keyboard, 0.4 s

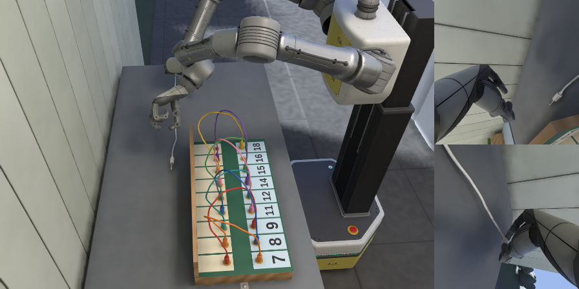R -179 1014 1459, -6 71 71, -100 -4 -4, 2, tips 17 38 122, 19 62 124, 7 49 69, -11 46 61. L -169 897 970, -4 70 -71, 100 5 0, 11, tips 17 -31 122, 18 -70 124, 7 -47 80, -11 -43 71. Base. Camera 1056, 0 71 71, 100 0 0

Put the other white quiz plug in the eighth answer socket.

R> a22 r4 w27 q1 x2 thumb 0 -3 1 index -1 3 1 ring 0 0 -1 L> a1 f25 w19 x1
